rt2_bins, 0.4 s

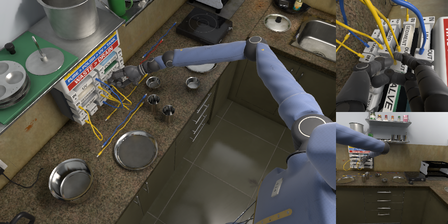R 1016 -501 265, 81 45 -37, 35 15 93, 0, tips 0 -7 170, 15 11 175, -15 -26 119. Base. Camera 414 370 1502, 17 -53 -83, -95 -30 0

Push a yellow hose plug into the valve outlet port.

0 143 125 128 128 128 128 255 128 132 125 128 128 128 128 128 128 128 128 128
